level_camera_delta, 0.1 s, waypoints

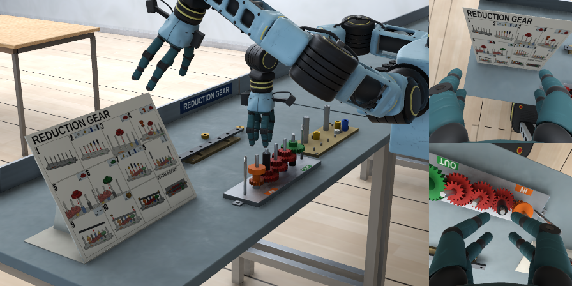R 121 599 1710, 0 100 -2, -28 -1 -96, 30, tips 18 -23 131, 19 23 131, -19 21 131, -19 -21 131. L -112 331 1366, -42 88 21, 45 0 89, 112, tips 19 66 131, 19 -66 131, -19 -66 131, -19 66 131. Base. Camera 733, 0 34 94, 100 0 0

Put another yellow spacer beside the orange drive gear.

R529469556500521499501t500500500i500500499m500501500r500499500 L500500501500500500500 B500500500
